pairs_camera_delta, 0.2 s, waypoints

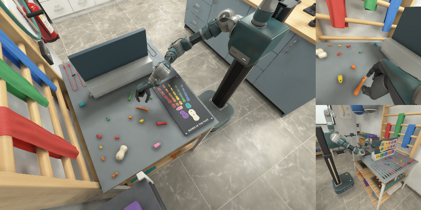R -95 -28 950, -7 82 57, -99 -10 3, 16, tips 15 25 124, 15 68 125, 6 44 75, -10 40 66, -21 39 60. Base. Camera 1692, -2 -48 -88

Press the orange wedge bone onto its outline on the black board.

position x=-34 y=+52 z=+0 rotation rx=+0.8 ry=+3.7 rz=+3.6 grip=-1 thumb thumb_x=+0 thumb_y=+0 thumb_z=+0 index index_x=+0 index_y=+1 index_z=+0 middle middle_x=+0 middle_y=+0 middle_z=+0 ring ring_x=+0 ring_y=+0 ring_z=+0 little little_x=+0 little_y=+0 little_z=+1 | base forward=+0 left=+0 turn_left=+0.0
